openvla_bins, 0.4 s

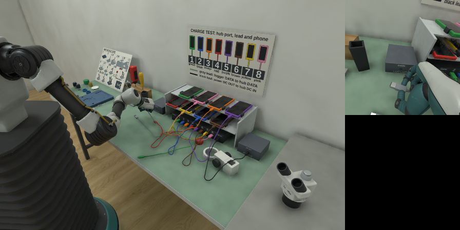R -164 -29 1281, -16 57 81, 89 -27 37, 3, tips 19 34 106, 19 58 108, 6 45 63, -10 42 57, -22 42 51. Base. Camera 1442, -4 -85 -52

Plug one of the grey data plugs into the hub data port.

152 110 95 131 179 157 0 128 128 128 128 128 128 128 128 128 128 129 127 128 128 128 128 128 128
